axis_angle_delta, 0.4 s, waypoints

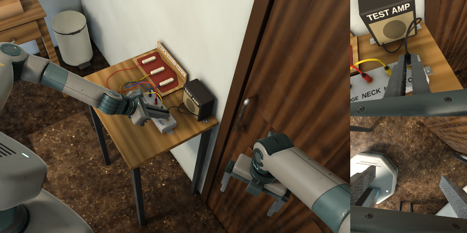R 439 -359 273, 0 0 -100, 0 -100 0, 128. L 692 49 80, 60 -51 -62, -65 -76 0, 10. Base. Camera 25 -323 1135, 52 26 -81, 49 -87 4

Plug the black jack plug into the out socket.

right position: 0.0 0.0 0.0; rotation: -0.59 -0.80 0.03 0.1
left position: 0.1 -0.1 -1.0; gripper: 0.0
base: 0.0 0.0 0.0
